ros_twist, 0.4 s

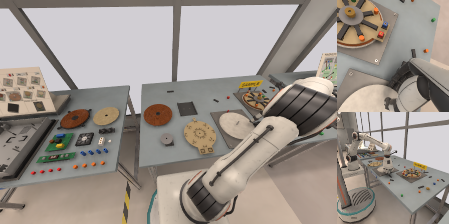R 389 -485 44, 16 60 -78, -21 -75 -62, 32, tips 22 40 176, 30 93 178, 6 93 178, -18 94 173, -39 97 155. Base. Head -8 47. Camera 20 143 631, 68 -9 -73, -14 -99 0

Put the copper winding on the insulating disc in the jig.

twist: {linear: {x: -0.003, y: -0.022, z: 0.045}, angular: {x: -0.33, y: 0.09, z: 0.00}}
gripper: {position: 0.031}
thumb: {thumb_x: 0.000, thumb_y: 0.000, thumb_z: 0.000}
index: {index_x: 0.000, index_y: 0.000, index_z: 0.000}
middle: {middle_x: 0.000, middle_y: 0.000, middle_z: 0.000}
ring: {ring_x: 0.000, ring_y: 0.000, ring_z: 0.000}
little: {little_x: 0.000, little_y: 0.000, little_z: 0.000}
cmd_vel: {linear: {x: 0.000, y: 0.000}, angular: {z: 0.000}}
head: {pan: 0.00, tilt: 0.00}
